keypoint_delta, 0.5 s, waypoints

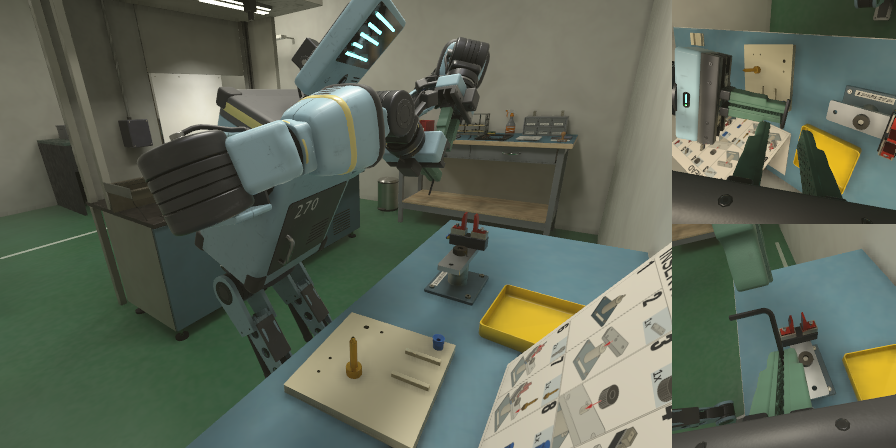R 192 153 688, 55 61 57, 75 -7 -65, 3. L 221 94 735, -35 80 -49, 56 60 57, 28. Base. Camera 434, -1 34 94, 100 4 0

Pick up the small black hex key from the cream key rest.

R499500500504500497497501503 L485540470499501502499501501 B500500500
